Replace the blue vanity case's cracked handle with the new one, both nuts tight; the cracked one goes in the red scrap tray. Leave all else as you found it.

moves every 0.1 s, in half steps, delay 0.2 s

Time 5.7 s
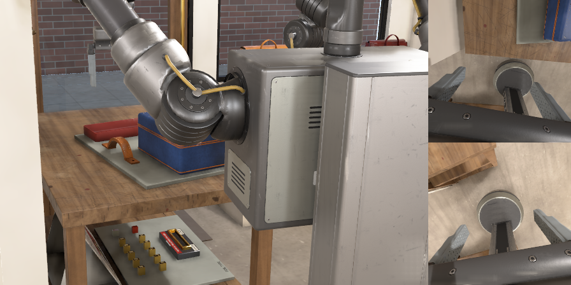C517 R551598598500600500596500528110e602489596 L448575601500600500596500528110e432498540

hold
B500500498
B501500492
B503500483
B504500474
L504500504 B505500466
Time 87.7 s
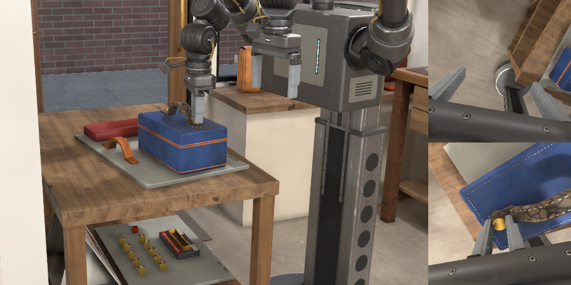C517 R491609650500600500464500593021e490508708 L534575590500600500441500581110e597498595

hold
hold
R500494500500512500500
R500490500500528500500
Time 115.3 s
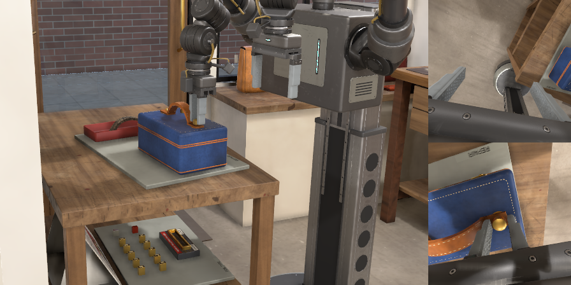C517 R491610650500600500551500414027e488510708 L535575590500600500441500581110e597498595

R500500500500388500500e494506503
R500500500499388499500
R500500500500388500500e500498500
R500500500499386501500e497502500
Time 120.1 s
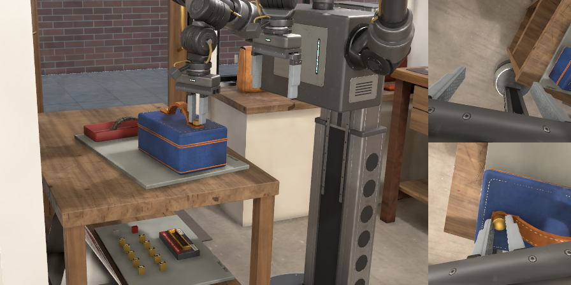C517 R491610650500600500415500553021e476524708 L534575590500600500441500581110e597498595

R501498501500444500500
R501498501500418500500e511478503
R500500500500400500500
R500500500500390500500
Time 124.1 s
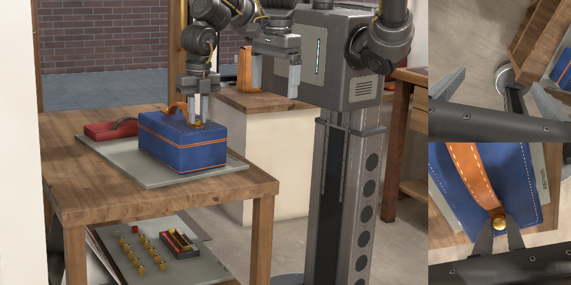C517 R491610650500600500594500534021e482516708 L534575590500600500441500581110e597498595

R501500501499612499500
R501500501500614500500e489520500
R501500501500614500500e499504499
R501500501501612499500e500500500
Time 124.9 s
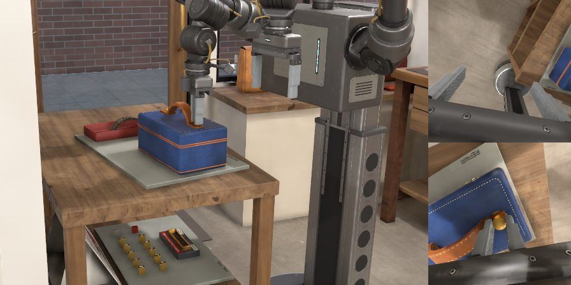C517 R491610650500600500523500403021e477523708 L534575590500600500441500581110e597498595

R501500501500614500500e501500499
R501500501501614499500e501498499
R501500499501614499500e500500500
R501500499500614500500e500500500
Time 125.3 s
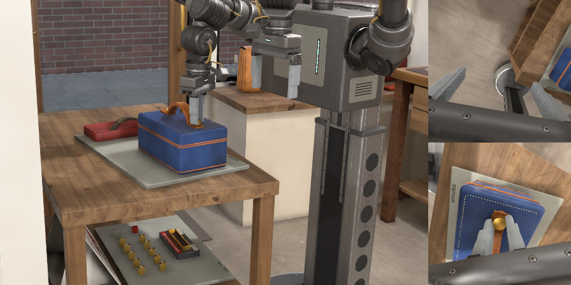C517 R491610650500600500443500418021e477523708 L534575590500600500441500581110e597498596

R501500499500614500500e499502501
R500500500500614500500e499500501
R500500500500610500500e499502501
R500500500500598500500
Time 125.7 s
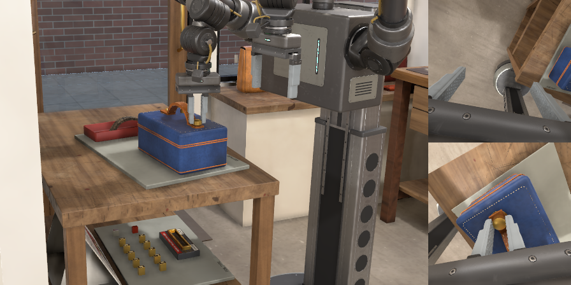C517 R491610650500600500401500488021e477523708 L534575590500600500441500581110e597498595

R500500500500578500500
R500500500499546499500
hold
R500500500500502500500
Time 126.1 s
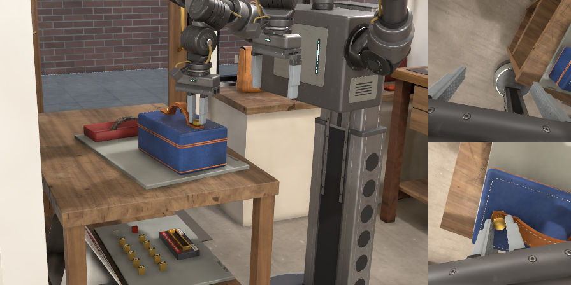C517 R491610650500600500411500546021e476525708 L534575590500600500441500581110e597498595

hold
R500500500500500500510
R500500500500494500506
R500498500500486500500
R500498500500468500500e507486502
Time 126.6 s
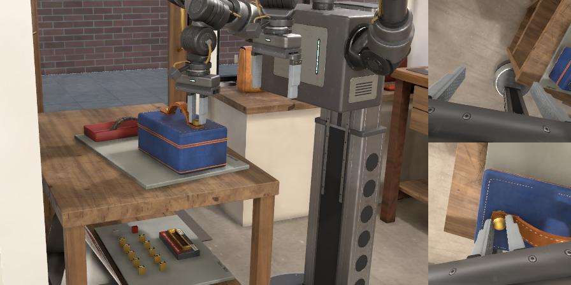C517 R491610650500600500415500553021e476526708 L534575590500600500441500581110e597498595

R500498500500446500500
R500498500499418501500
R501500501500398500500
R501500501500390500500e517474501
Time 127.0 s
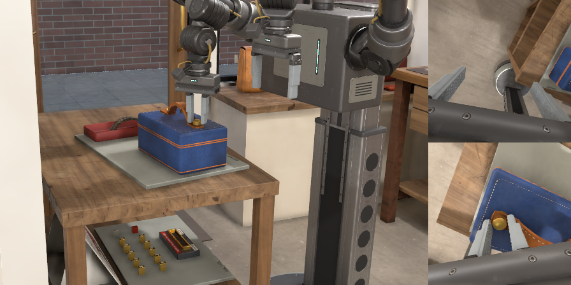C517 R491610650500600500405500531027e477523708 L534575590500600500441500581110e597498596

R500500500500388500500
R500498500500388500500
R500498500500388500500
R500498500500386500500e520472501
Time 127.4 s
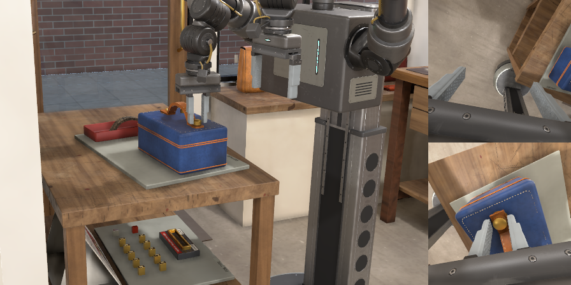C517 R491610650500600500411500454027e480519708 L534575590500600500441500581110e597498596

R500500500500386500500
R500500500500386500500
R500500500499386499500e523476501
R500500500499388499500e513484502
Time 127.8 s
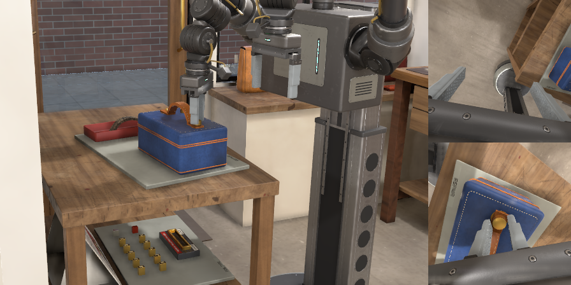C517 R491610650500600500464500407027e484513708 L534574590500600500441500581110e597498595

R501500501499388501500e506492503
R500500500499388501500e501498501
R499500501500386500500e499500501
R500498500500386500500e499500501
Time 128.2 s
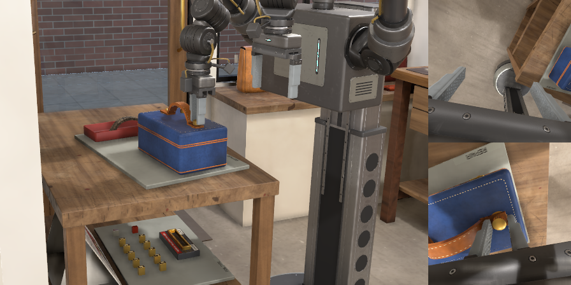C517 R491610650500600500555500416027e487510708 L535575590500600500441500581110e597498595

R500500500500386500500e499500501
R500500500500388500500e499502501
R500500500500388500500
R500500500500386500500e500498500
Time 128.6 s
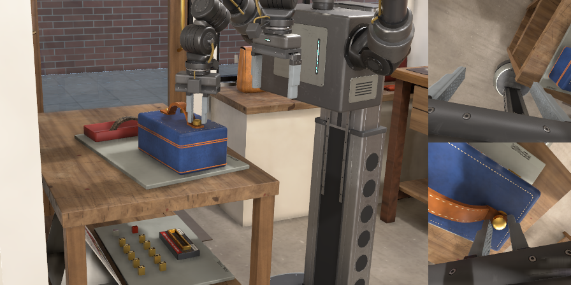C517 R491610650500600500599500486027e487510708 L534575590500600500441500581110e597498595

R501498501500386500500e493504501
R500500500500388500500
R499500501500390500500e499500501
R500500500500402500500
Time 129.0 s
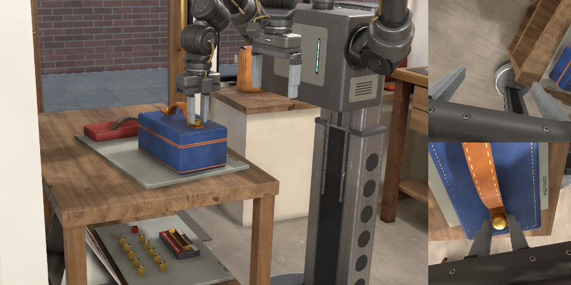C517 R491610650500600500577500564027e487510708 L535574590500600500441500581110e597498595

R500500500500422500500e500500500
R501500501500454500500
hold
hold
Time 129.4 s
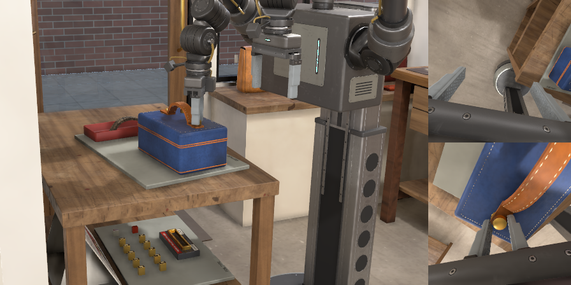C517 R491610650500600500522500598027e488510708 L534575590500600500441500581110e597498595

hold
R500500500500506500487
R500500500500514500500
R500500500500534500500
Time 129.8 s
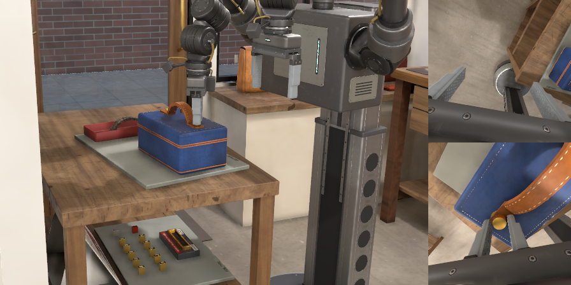C517 R491610650500600500509500600027e487510708 L534575590500600500441500581110e597498595

R499500501500556500500
R499500501500580500500
R499500501500600500491
R499500501500610500500
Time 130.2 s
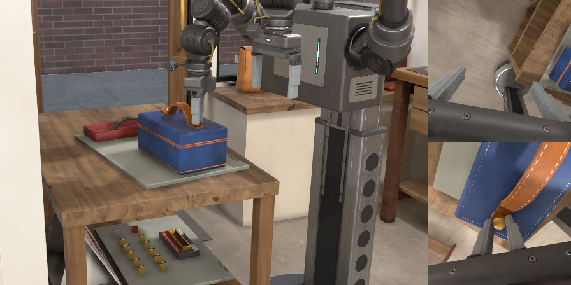C517 R491610650500600500533500594021e486511708 L535575590500600500441500581110e597498595

R499500501500614500500
R499500501500614500500
R501500501500614500500
R501500501500612500500
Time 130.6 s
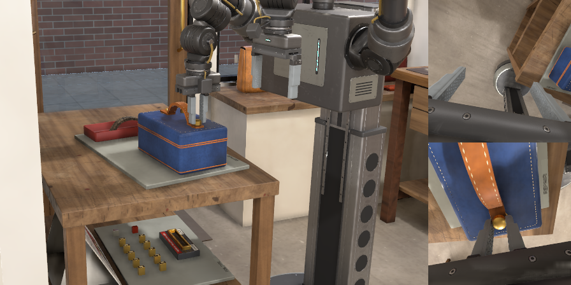C517 R491610650500600500590500544021e481516708 L535575590500600500441500581110e597498595

R501500501499612499500
R501500501499614499500e487520501
R501500501501614499500e497506500
R501500501501614499500e501500499
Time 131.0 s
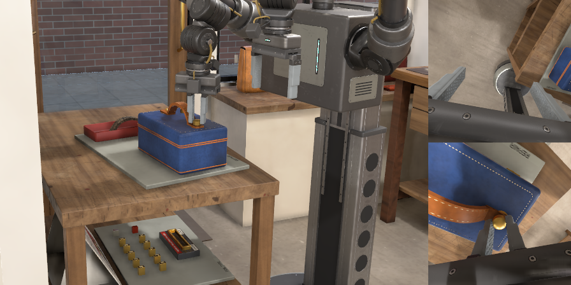C517 R491610650500600500593500462021e477522708 L534575590500600500441500581110e597498595

R501500501500614500500e501496501
R501500501500612500500e500500500
R501500501500614500500e500500500
R503500500500614500500e499504499
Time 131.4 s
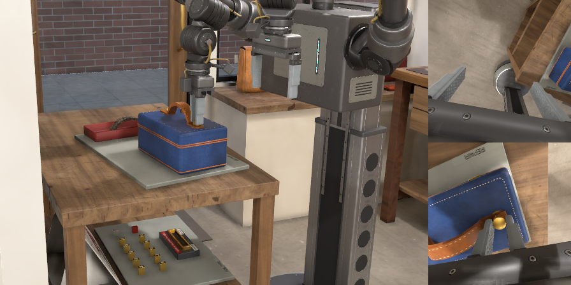C517 R491610650500600500543500410021e477523708 L534575590500600500441500581110e597498595

R503500500500614500500e500500500
R503500500499612499500e501496501
R503500500499614499500e500500500
R501500499501612499500e500502500
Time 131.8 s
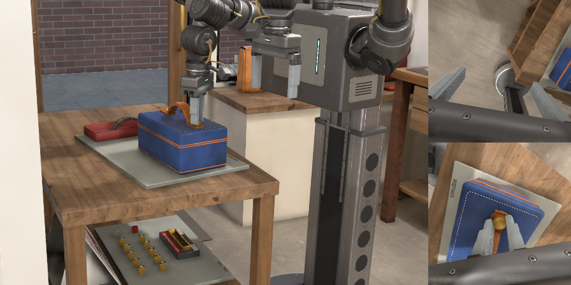C517 R491610650500600500461500408021e477523708 L534575590500600500441500581110e597498595

R501500499501612499500e499504499
R501500499500614500500e499500501
R501500499500612500500e497500503
R501500499500598500500
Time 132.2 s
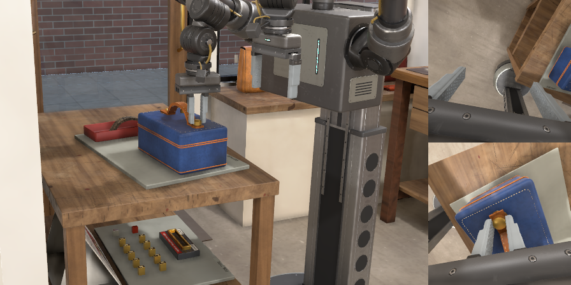C517 R491610650500600500406500467021e477523708 L534575590500600500441500581110e597498595

R500500500500578500500
R500500500500546500500
hold
hold
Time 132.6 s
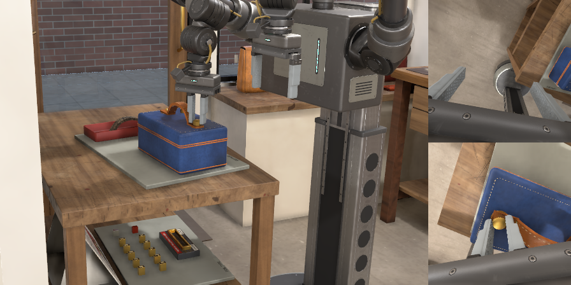C517 R491610650500600500411500546021e476525708 L534575590500600500441500581110e597498595

hold
R500500500500496500510
R500498500499486499506
R500498500500468500500
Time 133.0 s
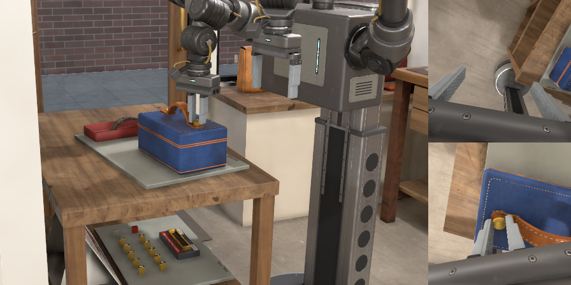C517 R491610650500600500415500552021e476525708 L535575590500600500441500581110e597498595

R500498500499446501500e510482502
R500498500499418501500
R500498500500398500500
R500500500500390500500
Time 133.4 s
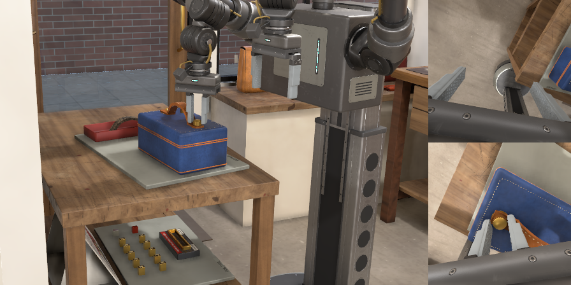C517 R491610650500600500405500531027e477523708 L534575590500600500441500581110e597498595

R500500500500388500500e517474501
R501500501500388500500
R500498500500388500500
R500500500500390500500e520474501
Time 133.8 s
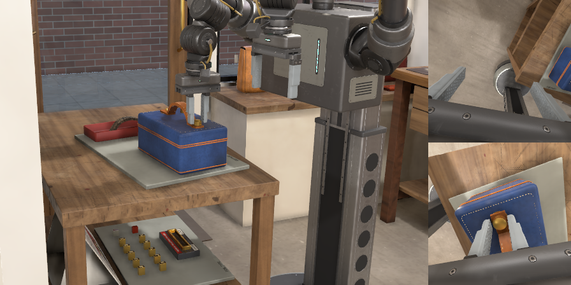C517 R491610650500600500416500446027e479519708 L534575590500600500441500581110e597498595

R500500500500388500500
R500500500500386500500
R500500500497388500500e523476501
R499498501497388500500e516482502
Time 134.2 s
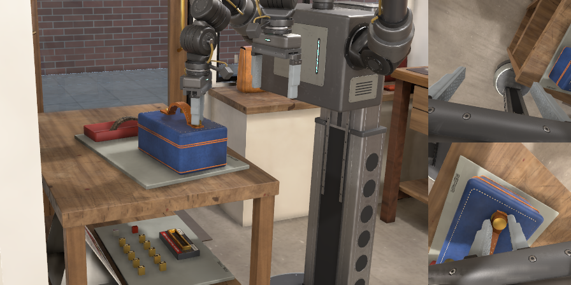C517 R491610650500600501484501401027e484513708 L534575590500600500441500581110e597498595

R500498503500388500500e506494500
R501500501500390500500e499502499
R500500500500388500500e497502500
R500500500500388500500
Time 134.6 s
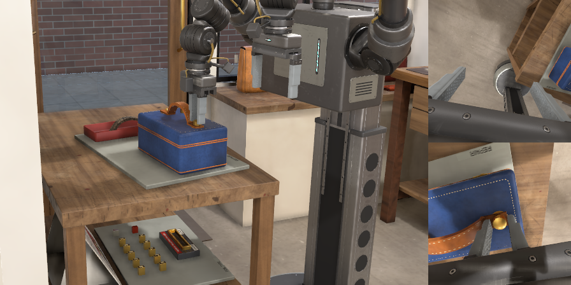C517 R491610650500600500562500421027e487510708 L535574590500600500441500581110e597498595

R500500500500388500500e501500501
R500500500499386501500
R500500500500388500500e497500503
R499498501500386500500e493504501
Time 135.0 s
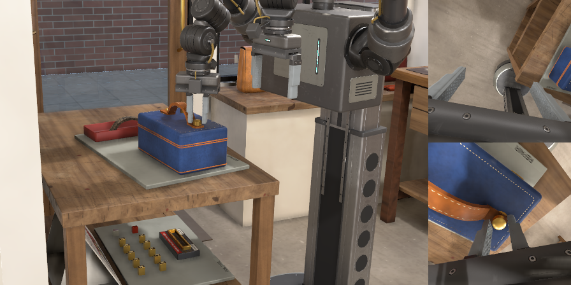C517 R491610650500600500600500492027e488510708 L535575590500600500441500581110e597498595

R500500500500386500500e496502501
R500500500500388500500e500500500
R500500500500388500500e500500500
R500500500500388500500e499500501
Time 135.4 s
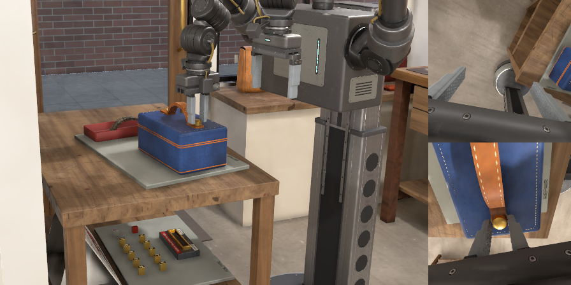C517 R491610650500600500579500562027e487510708 L534575590500600500441500581110e597498595

R500500500500392500500e499500501
R501500501500404500500
R501500501500422500500
R500500500500454500500
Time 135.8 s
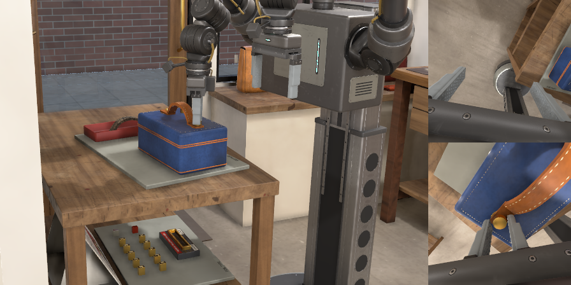C517 R491610650500600500500500600027e487510708 L534575590500600500441500581110e597498595

hold
hold
hold
R500498500500506500487
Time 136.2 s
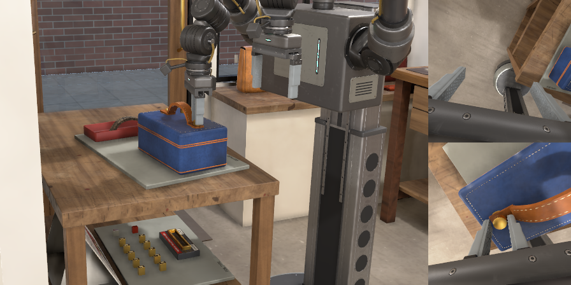C517 R491610650500600500472500596027e489509708 L535575590500600500441500581110e597498595

R501498501500514500500
R501500501500532500500
R500500500500554500500
R500500500500582500500
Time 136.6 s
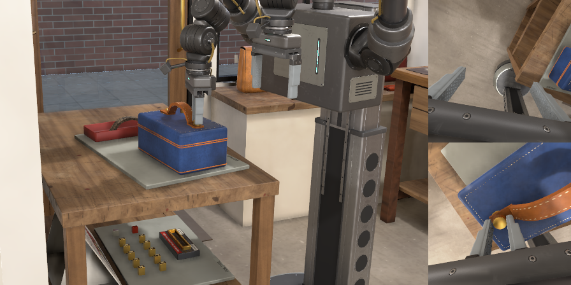C517 R491610650500600500477500597024e489509708 L534575590500600500441500581110e597498595

R500500500500602500500
R499500501500610500493
R499500501500612500504
R499500501500612500500
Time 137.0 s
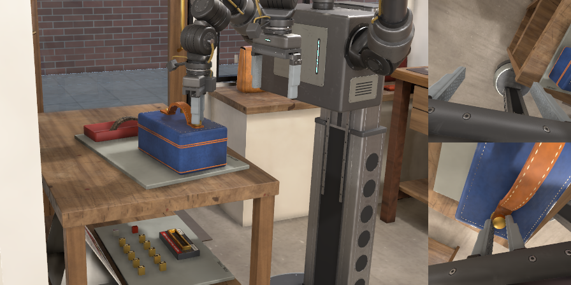C517 R491610650500600500532500595021e485512708 L534575590500600500441500581110e597498595

R499500501499612499500
R500500503500614500500
R501500501500614500500
R501502501501612499500
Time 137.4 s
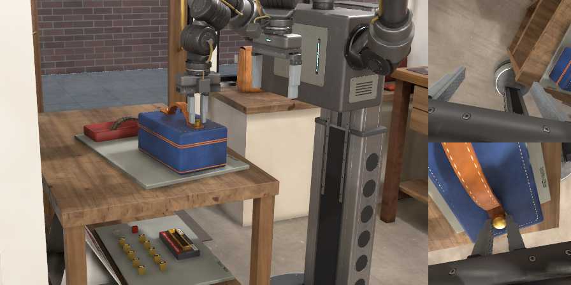C517 R491610650500600500591500541021e480518708 L535575590500600500441500581110e597498595

R501502501501612499500e489520500
R501500501500614500500e497506500
R501500501500612500500e497504500
R501500501500612500500e500500500
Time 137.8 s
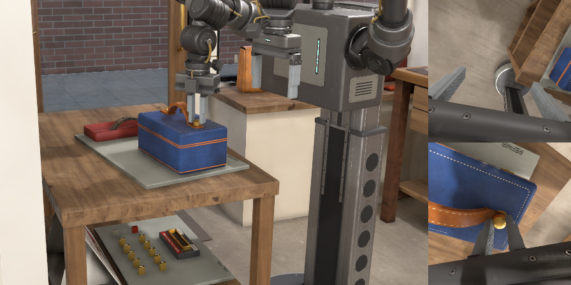C517 R491610650500600500586500450021e477523708 L534575590500600500441500581110e597498595

R501500501500612500500e501500499
R501502501500610500500e503498500
R501502501501612499500e500500500
R501500501501614499500e500500500
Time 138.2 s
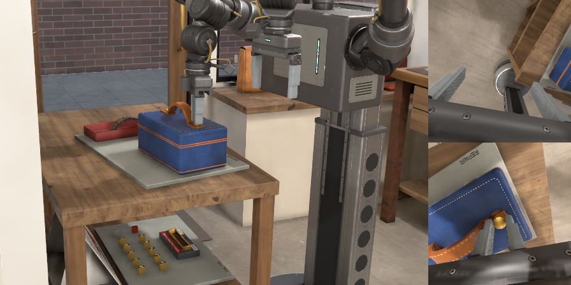C517 R491610650500600500521500402021e477523708 L534575590500600500441500581110e597498595

R503500500500614500500e497504500
R503500500500612500500e500500500
R503500500500610500500e499502501
R501500499499602499500e500500500
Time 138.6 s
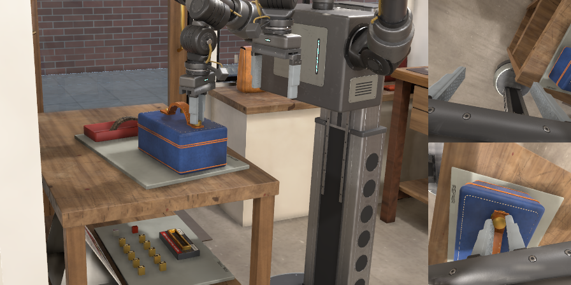C517 R491610650500600500442500419021e477523708 L534575590500600500441500581110e597498595

R501500499499594499500
R500500500500582500500e500500500
R500500503501568499500e506492500
R500500503501544499500
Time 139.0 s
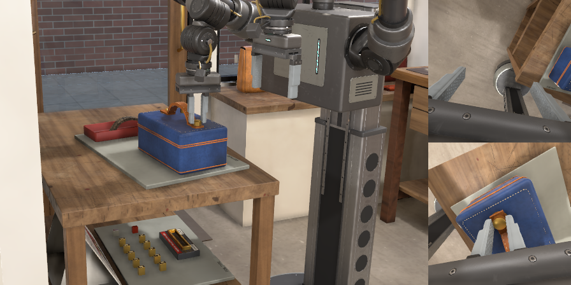C517 R491610650500600499402500478022e477523708 L535575590500600500441500581110e597498595

R501500501500526500500
R500500500500518500500
R500500500500516500500
R500500500500514500500
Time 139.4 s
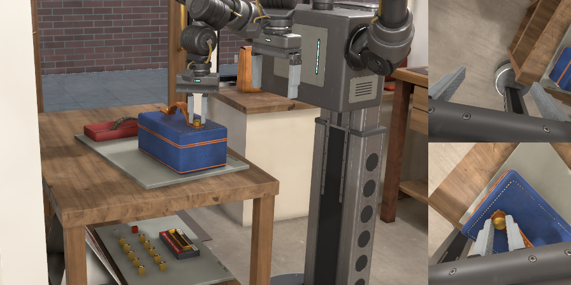C517 R491610650500600500400500507021e477523708 L534575590500600500441500581110e597498596

R500500500500514500500
hold
R500500500500504500500
hold
